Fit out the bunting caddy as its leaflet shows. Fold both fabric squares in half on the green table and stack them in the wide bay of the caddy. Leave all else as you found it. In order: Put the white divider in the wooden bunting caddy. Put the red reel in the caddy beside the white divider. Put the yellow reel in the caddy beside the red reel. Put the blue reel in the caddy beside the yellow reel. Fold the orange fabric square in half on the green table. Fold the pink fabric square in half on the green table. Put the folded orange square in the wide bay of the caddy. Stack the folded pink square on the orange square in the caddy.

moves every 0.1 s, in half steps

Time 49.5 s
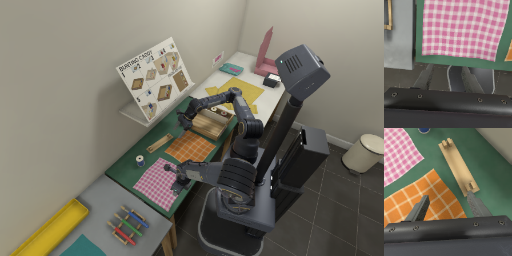C546 R479744470448582476458500591075e578706527 L488737370482598511553500585055e534623322

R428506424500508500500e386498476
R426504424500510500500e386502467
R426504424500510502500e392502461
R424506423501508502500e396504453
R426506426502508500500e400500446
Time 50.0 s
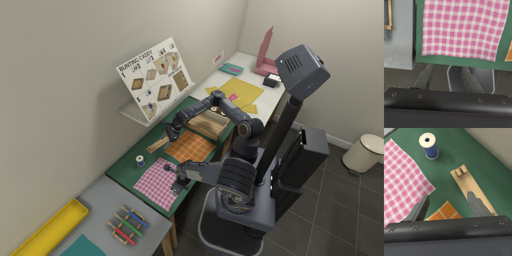C546 R459746449446582481466500594075e548705517 L488736370482598511553500585055e534623322

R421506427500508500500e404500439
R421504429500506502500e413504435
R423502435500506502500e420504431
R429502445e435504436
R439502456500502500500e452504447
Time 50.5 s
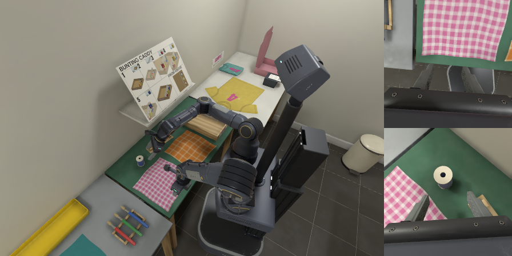C546 R438748432445582483471500596075e526706500 L488736370482598511553500585055e535623322

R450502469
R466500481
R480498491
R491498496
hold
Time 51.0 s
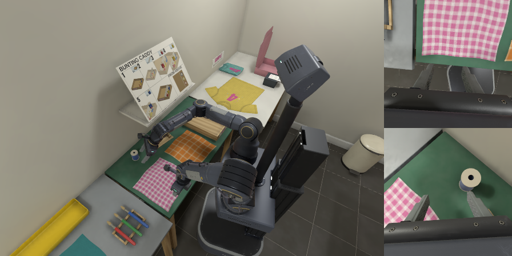C546 R431748428445582484471500596075e519706492 L488737370482598511553500585055e535623322

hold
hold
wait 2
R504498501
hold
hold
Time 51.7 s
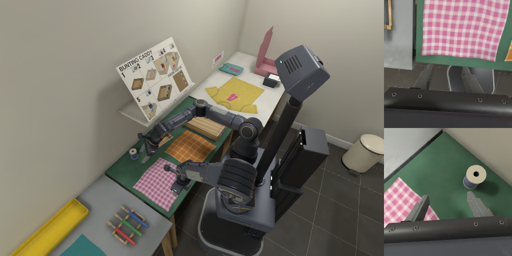C546 R431748428445582483471500596075e519706492 L488737370482598511553500585055e535623322

hold
R493502519500498500500
R483504537500496500500
R469506548500494500500
R461506548500492500500e500516498
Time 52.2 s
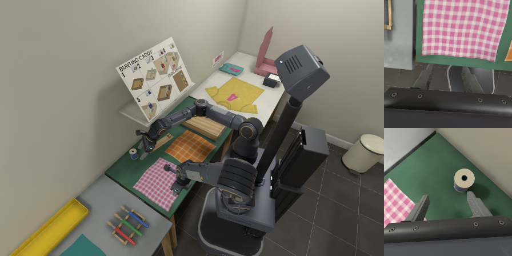C546 R426749436446582482468500595075e520706494 L488737370482598511553500585055e535623322

R459500539500492502500
R466494529500492502500
R475488518
R484490513500498500500
hold
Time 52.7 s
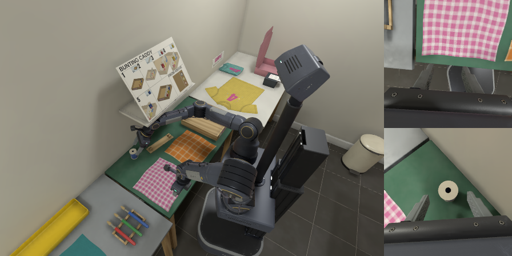C546 R419748442447582478463500593075e519707491 L488737370482598511553500585055e535623322

R500496500
hold
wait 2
R491518496
R479536493
R474542489
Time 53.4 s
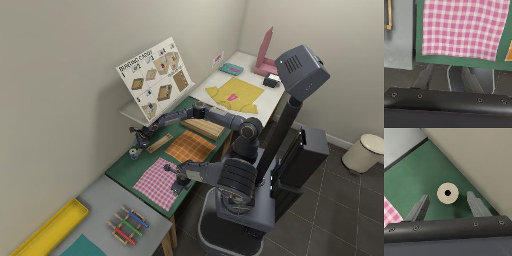C546 R416752441447582479463500593075e517709489 L488737370482598511553500585055e535623322

R478534490
R484528492e491520477
R491518496e490518481
R497508497
hold
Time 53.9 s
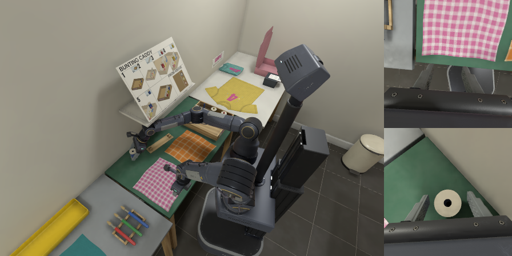C546 R412759439447582479463500593075e515713484 L488737370482598511553500585055e534623322

hold
R502498500500500500460
R502498500500500500460
R502498500500500500460
hold
R502498500500500500467
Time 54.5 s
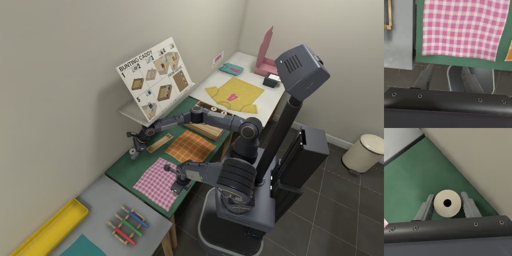C546 R412759439447582479463500593045e515713484 L488737370482598511553500585055e534623322

hold
hold
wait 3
R502476500
R508458502
R528456505
